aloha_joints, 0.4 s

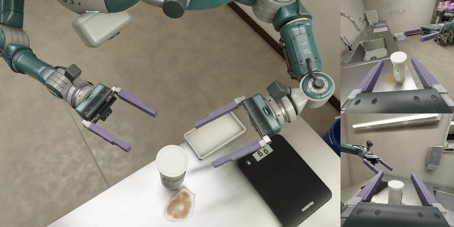R joints 50 7 -70 86 -128 1 -2, 392 205 251, 36 92 12, 93 -36 0, 80. L joints 55 84 -63 67 -18 73 -93, 383 351 231, 52 -78 -34, -83 -56 0, 80. Torso joints 647. Camera 576 310 736, -43 -9 -90, -21 98 0
[0.962, 1.473, -1.097, 1.163, -0.319, 1.272, -1.622, 1.00, 0.878, 0.126, -1.228, 1.498, -2.240, 0.013, -0.043, 1.00, 0.647]

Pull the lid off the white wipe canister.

[0.975, 1.477, -1.100, 1.167, -0.323, 1.274, -1.613, 1.00, 0.877, 0.125, -1.214, 1.508, -2.240, 0.030, -0.045, 1.00, 0.603]
